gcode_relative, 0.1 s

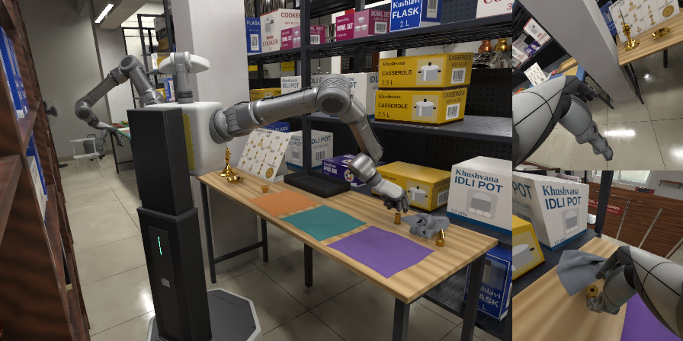R 362 -776 67, 41 -9 -91, -21 -98 0, 27, tips 14 20 134, 16 80 136, 7 47 81, -11 43 71. L 100 651 270, 0 0 -100, -100 0 0, 104, tips 9 10 133, 25 -112 135, 7 -113 135, -11 -113 131. Base. Camera -915 -985 597, 79 54 -28, 55 -83 -6

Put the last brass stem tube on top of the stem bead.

T1 G91 G1 X0.7 Y-0.3 Z-7.8 A0.0 B0.0 C-1.1 S23.5
T1 M100 (thumb) -0.3 -1.7 0.4
T1 M100 (ring) -1.0 0.0 0.8
